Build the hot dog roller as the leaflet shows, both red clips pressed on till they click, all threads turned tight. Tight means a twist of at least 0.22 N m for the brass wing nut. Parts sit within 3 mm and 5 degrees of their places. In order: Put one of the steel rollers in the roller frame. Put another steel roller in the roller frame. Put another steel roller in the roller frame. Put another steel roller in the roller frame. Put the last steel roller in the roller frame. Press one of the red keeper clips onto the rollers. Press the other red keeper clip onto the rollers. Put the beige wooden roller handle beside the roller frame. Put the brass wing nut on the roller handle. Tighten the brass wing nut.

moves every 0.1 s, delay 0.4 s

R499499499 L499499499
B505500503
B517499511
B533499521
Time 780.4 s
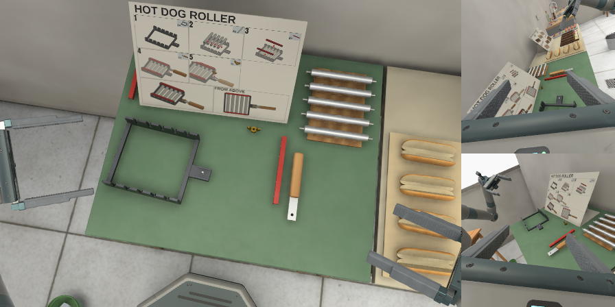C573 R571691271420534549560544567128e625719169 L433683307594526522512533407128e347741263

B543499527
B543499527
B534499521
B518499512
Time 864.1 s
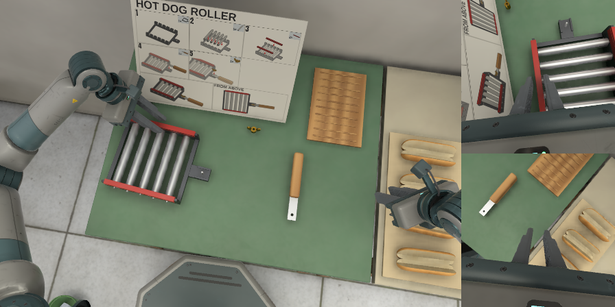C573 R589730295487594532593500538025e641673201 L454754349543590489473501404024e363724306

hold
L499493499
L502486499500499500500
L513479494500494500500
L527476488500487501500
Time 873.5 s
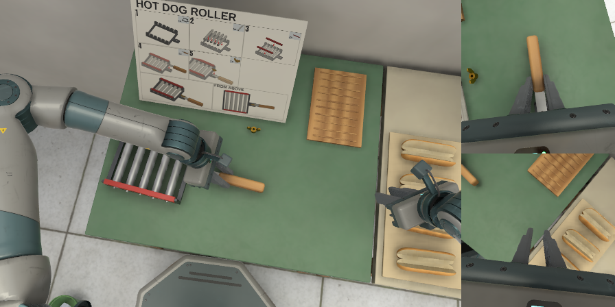C573 R589730295487594532593500538025e641674201 L498761312536593490473500404025e392682331

hold
hold
hold
hold
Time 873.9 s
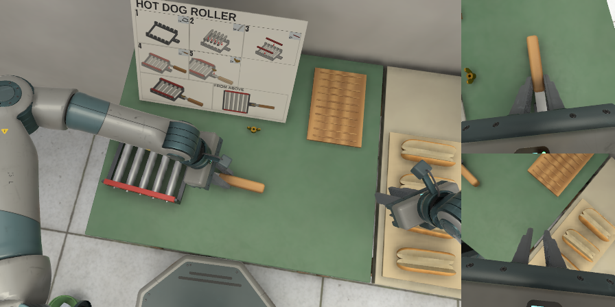C573 R589730295487594532593500538025e641674201 L498763312536593490473500404025e392683331

L498500500
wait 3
L498500499500500500513
L499498500
L499490500
L500479501
L504469508501499504500
L509463518502498508500
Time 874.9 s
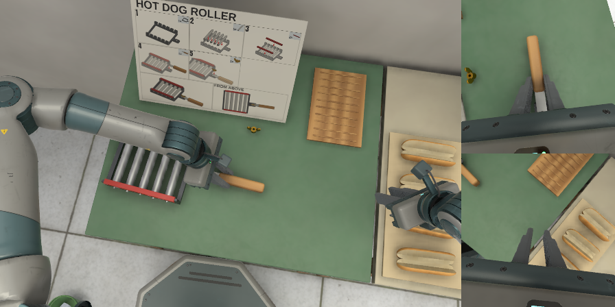C573 R589730295487594532593500538025e641674201 L498763313536593490473500404033e391683331

L516466532503498512500e542460508
Re500500502 L521471543504497514490
L525479550504497515500
L526485553504496516500
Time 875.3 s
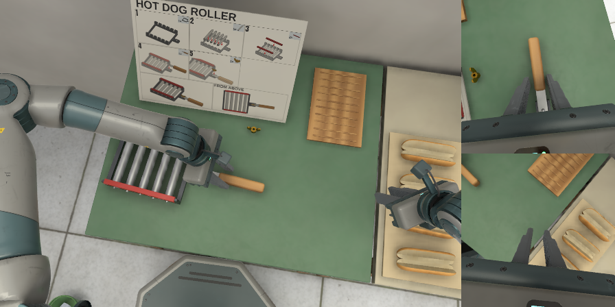C573 R589730295487594532593500538025e641674201 L498759313535593490473500404038e391680332

L526493554504496516500
L526497554504496515500
L524502548503497513500
L520505540503497511500
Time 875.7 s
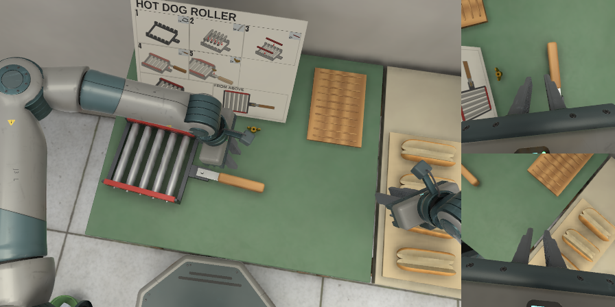C573 R589730295487594532593500538025e641674201 L504749325523597494476500403028e405668334

L512505526
L506503514502499504500
hold
hold
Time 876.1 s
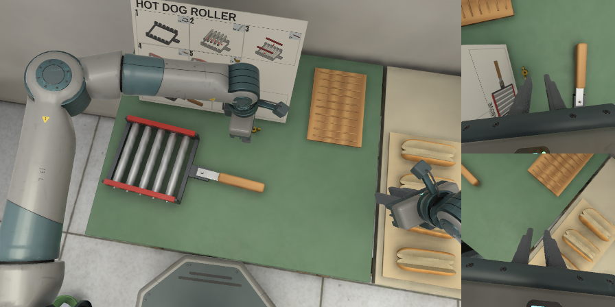C573 R589730295487594532593500538025e641674201 L513748342506600498480499402028e425665333

L499500500
hold
L499502499
L499512499
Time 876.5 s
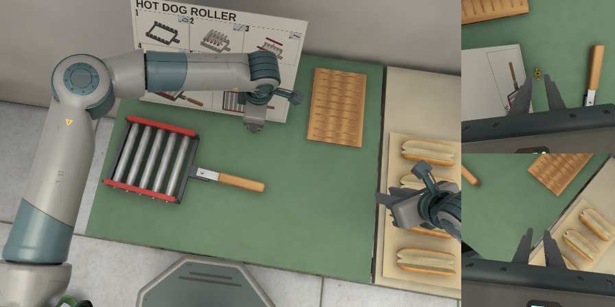C573 R589730295487594532593500538025e641674201 L516749348500600499482499402028e434665332

L500524499
L500532499
L500533499
L499528499
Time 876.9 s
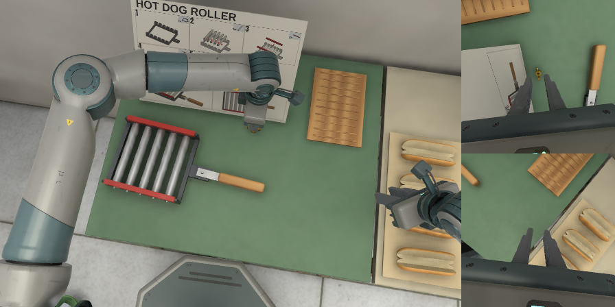C573 R589730295487594532593500538025e641674201 L516750348500600500481500402028e434665332

L499521499
L499513499
L499507500
hold
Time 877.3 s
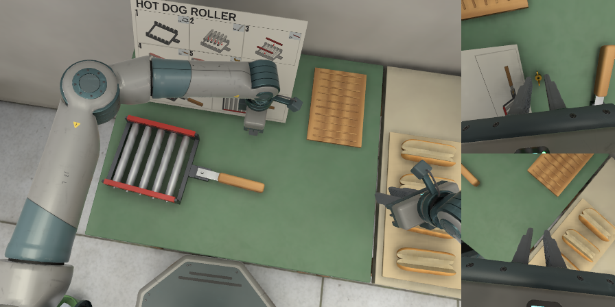C573 R589730295487594532593500538025e641674201 L517759348500600499481499402028e435671332

hold
hold
L499499499500500500479
hold
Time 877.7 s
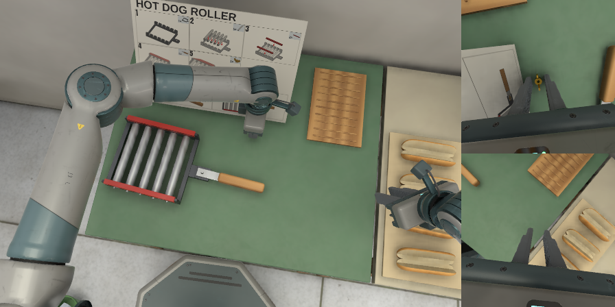C573 R589730295487594532593500538025e641674201 L517764348500600500482500402028e436674332

hold
hold
hold
hold
hold
